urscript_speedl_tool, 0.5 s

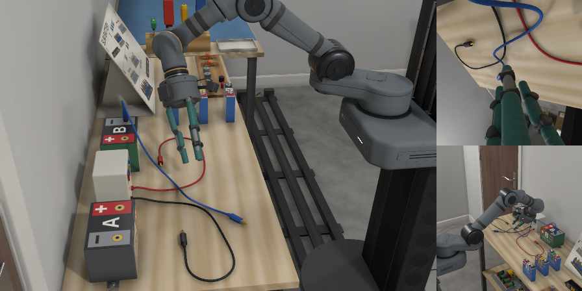R -57 675 1022, 22 76 -61, -42 64 65, 32. Base. Camera 777, 0 53 85, 100 -1 0

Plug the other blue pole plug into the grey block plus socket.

speedl(in_tool([-0.038, -0.105, 0.160, 0.37, -0.49, -0.26]), a=5)
rq_move(192)
set_base([0.000, 0.000, 0.000])
